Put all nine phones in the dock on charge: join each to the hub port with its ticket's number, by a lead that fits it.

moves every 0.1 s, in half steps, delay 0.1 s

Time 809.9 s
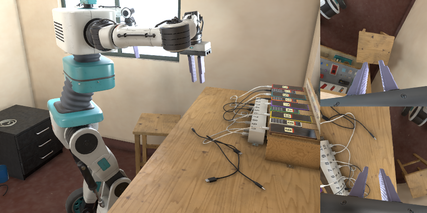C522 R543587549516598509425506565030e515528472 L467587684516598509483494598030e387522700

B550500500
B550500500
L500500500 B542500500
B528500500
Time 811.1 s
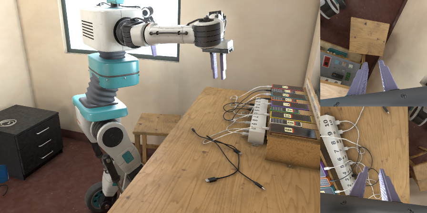C522 R568587563516598509425506565030e537528485 L492587698516598509483494598030e409522713

B507500500
B508500500
B509500500
B509500500
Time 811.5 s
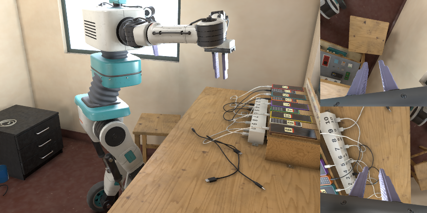C522 R571587564516598509425506565030e540528487 L495587699516598509483494598030e412522714

B510500500
B510500500
B510500500
B510500500
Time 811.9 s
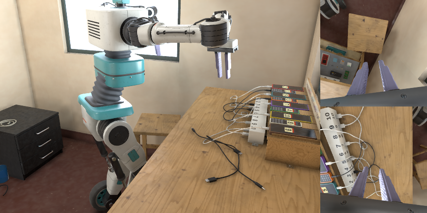C522 R575588566516598509425506565030e544528489 L499588701516598509483494598030e416522716

B511500500
B511500500
B511500500
B510500500
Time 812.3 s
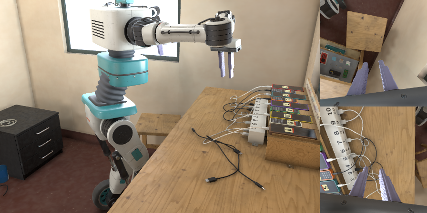C522 R579588569516598509425506565030e548528491 L503588704516598509483494598030e420522719

B510500500
B509500500
B509500500
B509500500
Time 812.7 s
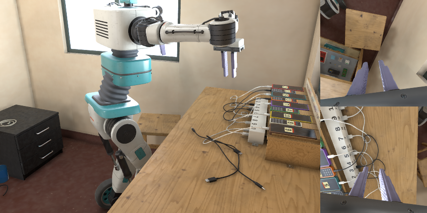C522 R583588571516598509425506565030e552528493 L506588706516598509483494598030e424522721

B508500500
B507500500
B506500500
B505500500
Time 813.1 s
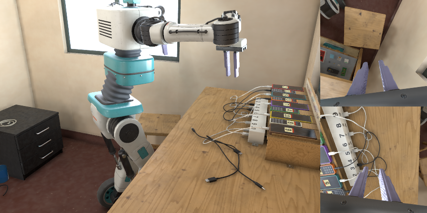C522 R586588573516598509425506565030e555528495 L509588707516598509483494598030e427522722

B504500500
B504500500
hold
B501500500
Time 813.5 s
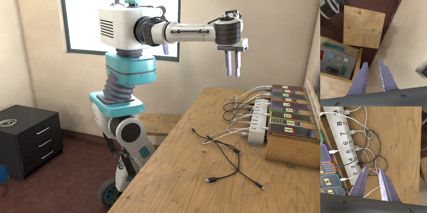C522 R587587573516598509425506565030e556528495 L511588708516598509483494598030e428522723

hold
B501500500
B502500500
B502500500
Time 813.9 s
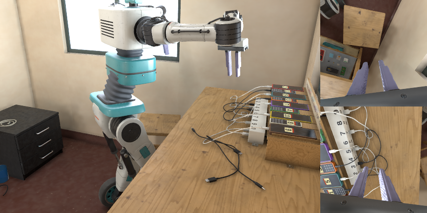C522 R587587574516598509425506565030e556528496 L511587708516598509483494598030e429522723

B503500500
B504500500
B504500500
B504500500
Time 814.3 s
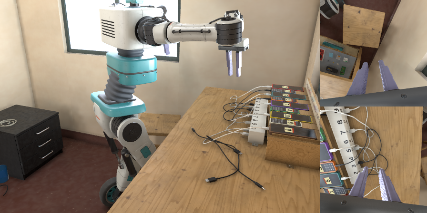C522 R589588574516598509425506565030e558528496 L512588709516598509483494598030e430522724

B505500500
B505500500
B505500500
B505500500
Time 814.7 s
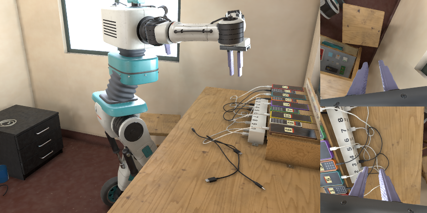C522 R591588575516598509425506565030e559528497 L514588710516598509483494598030e432522725

B505500500
B504500500
B504500500
B504500501
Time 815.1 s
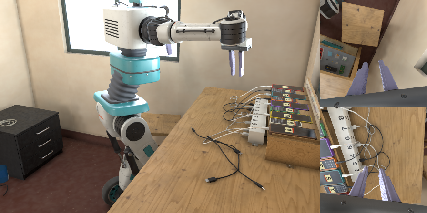C522 R592588576516598509425506565030e561528498 L516588711516598509483494598030e433522726

B503500501
B502500500
B499500500
hold
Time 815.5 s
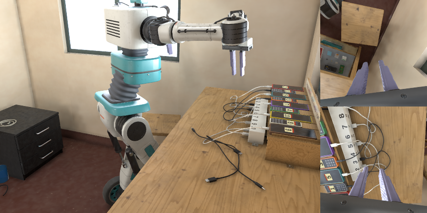C522 R593588577516598509425506565030e562528499 L517588712516598509483494598030e434522726

hold
hold
hold
hold
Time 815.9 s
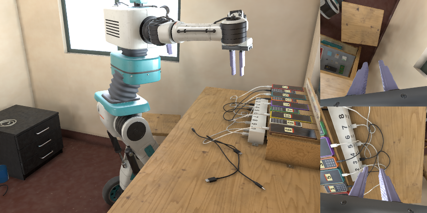C522 R593588577516598509425506565030e562528499 L516588712516598509483494598030e434522726

hold
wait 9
B498500500
B495500500
B494500500
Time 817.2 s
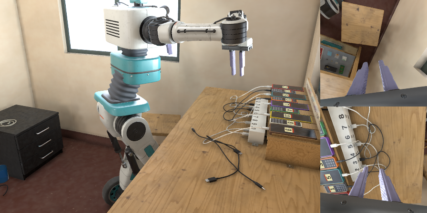C522 R592588576516598509425506565030e561528498 L516588711516598509483494598030e433522726

hold
B502500498
B503500490
B501500478
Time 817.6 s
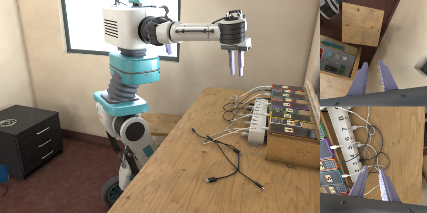C522 R592588575516598509425506566030e560528497 L517588710516598509484494598030e434522726

B500500465
R498500497 L501498497 B500500454
B500500444
R501500497 B500500436
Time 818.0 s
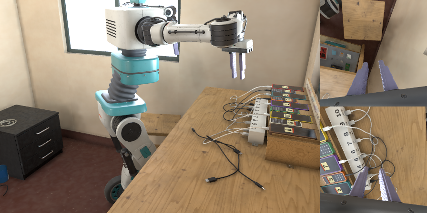C522 R588588557517598507435506576030e546528484 L533588701517598507497494600030e453522728

B500500430
B500500426
L502500499 B500500425
B500500426
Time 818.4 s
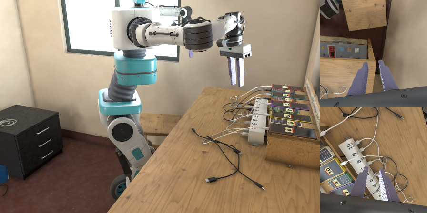C522 R578587529518598503453506588030e520528467 L555588682518598503519494598030e483522725

B500500429
B500500434
B500500442
L498500501 B500500452
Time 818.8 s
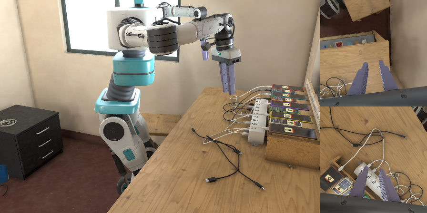C522 R563587506518598499472506596030e494528457 L572587660518598499539494592030e510522717

B500500463
R501500502 L499500503 B500500476
B500500488
R502500503 L499500503
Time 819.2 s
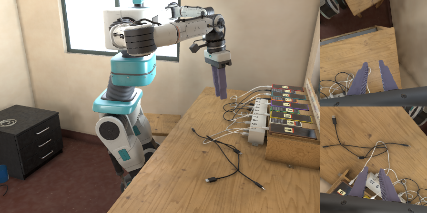C522 R556587498518598498480506598030e483528455 L577588651518598498546494589030e520522713

hold
hold
hold
R508510491501522497500
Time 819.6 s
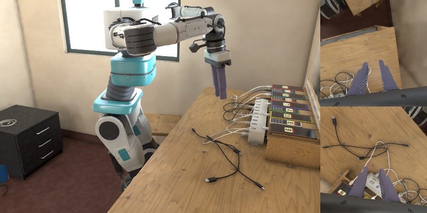C522 R556587498518598498480506598030e484528455 L577587651518598498546494589030e520522713

R519520480502546495500
R528530473506564494500
R532534468510576494500
R536536466509580495500
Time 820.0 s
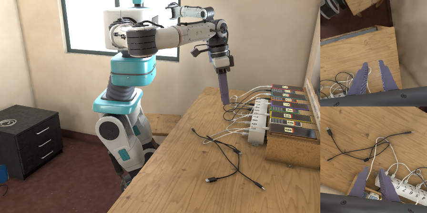C522 R561593492519598493525502597030e486530455 L577587651518598498546494589030e520522713

R535536464507582496500e525504509
R536540466505582497500
R534548467502580499500
R525576475502564503500
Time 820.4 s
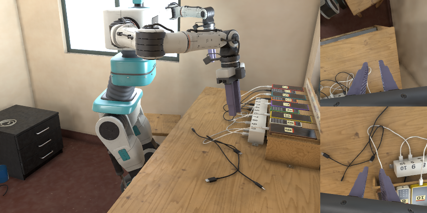C522 R569603485514598486576498565030e494532458 L577587651518598498546494589030e520522713

R517600481501544506500
R508598491500522504500e527528515
R503576496500506500500
R500540500
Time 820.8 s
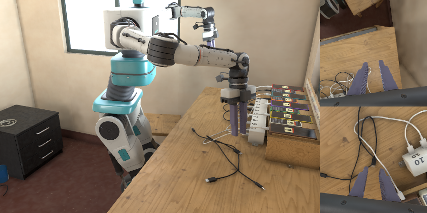C522 R571622482508599485588501548030e500538462 L577587651518598498546494589030e520522713

hold
hold
hold
R500466500
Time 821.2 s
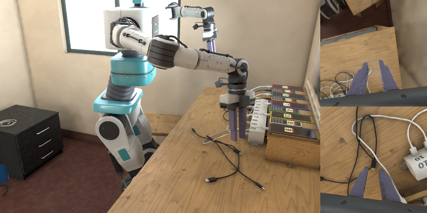C522 R571624482508598485588500548030e500539462 L577588651518598498546494589030e520522713

R498432497500504500500
R488416484498520497500
R475420468494538494500
R462454448494558497500
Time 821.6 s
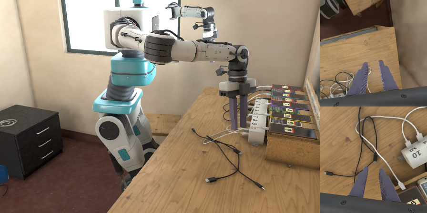C522 R569608479509598482594498534030e496534459 L577588651518598498546494589030e520522713

R454494434495574498500e477494488
R451516429495582503500e484500493
R449518430494582506500e488504495
R450520432494580506500e491506496
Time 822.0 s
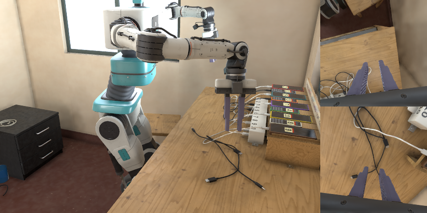C522 R558608464495597477597500476030e491533457 L577588651518598498546494589030e520522713

R449520430491580505500
R449518430491582505500
R452518431493582504500
R452524431494580506500
